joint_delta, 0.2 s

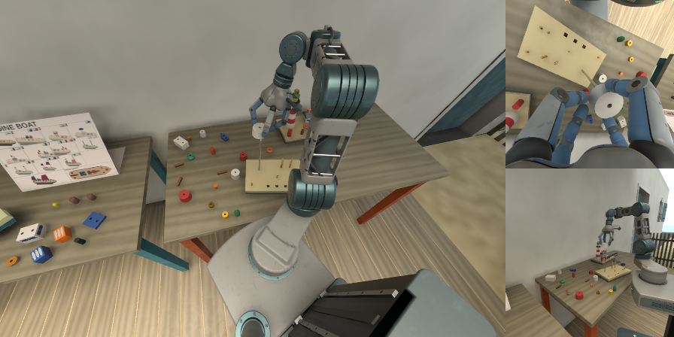R joints 72 -32 6 96 -72 77 -8, 398 -230 293, 3 25 -97, 77 61 19, 46, tips 0 -16 158, 49 0 158, 0 48 158, -16 0 157. Torso joints 591. Base. Head -35 54. Camera -1 121 753, 48 -34 -81, -58 -82 0

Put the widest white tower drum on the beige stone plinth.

R523470492525556495450485t500501500i490500498m500491498r500500500 B500500500
